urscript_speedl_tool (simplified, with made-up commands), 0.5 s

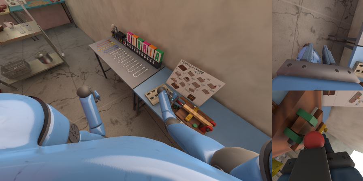R 406 749 336, 84 39 -37, 53 -71 46, 32. L -323 673 332, -8 97 22, 78 -8 62, 34. Base. Camera 870, 0 84 54, 100 0 0

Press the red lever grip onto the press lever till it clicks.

right: speedl(in_tool([0.000, 0.001, 0.000, 0.00, 0.00, 0.00]), a=5)
right: rq_move(126)
left: speedl(in_tool([0.000, 0.000, 0.000, 0.00, 0.00, 0.00]), a=5)
left: rq_move(162)
set_base([0.000, 0.000, 0.000])
